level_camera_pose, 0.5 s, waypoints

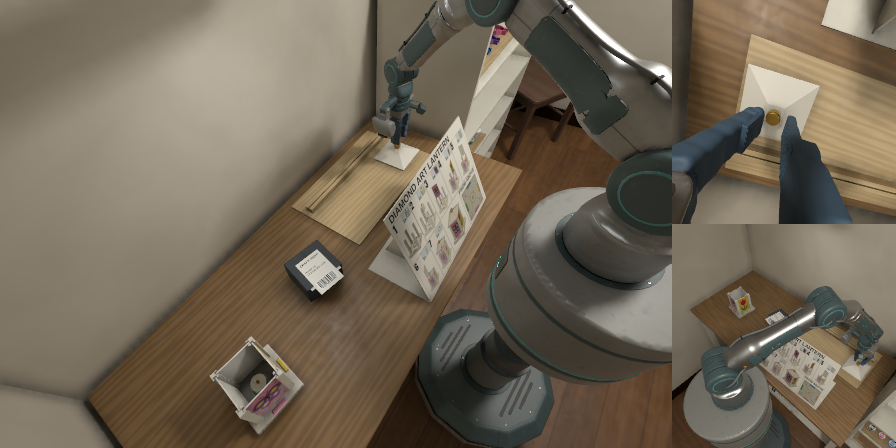R 144 726 885, 1 100 0, -58 0 -81, 26. Base. Camera 823, -7 80 59, 100 9 0
R536682471501600500442500419026 B500500500

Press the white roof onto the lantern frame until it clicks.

R537691472501600500441501419038 B500501500
